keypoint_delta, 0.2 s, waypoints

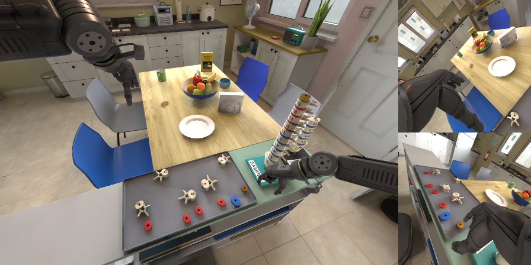R 250 543 272, -16 96 -22, -78 1 63, 32, tips 12 9 104, 13 70 105, 5 37 63, -9 34 55, -18 33 50. L -189 228 399, 0 100 0, 14 0 -99, 81, tips 13 10 103, 18 -89 104, 3 -90 105, -11 -90 102, -24 -88 86. Base. Head -8 44. Camera 663, 0 70 72, 100 0 0

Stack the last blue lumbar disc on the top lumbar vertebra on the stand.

R422538512529503510505502487t500500500m500500499r500500500l500500500 L500500500500499500500500500 B500500500 E500500
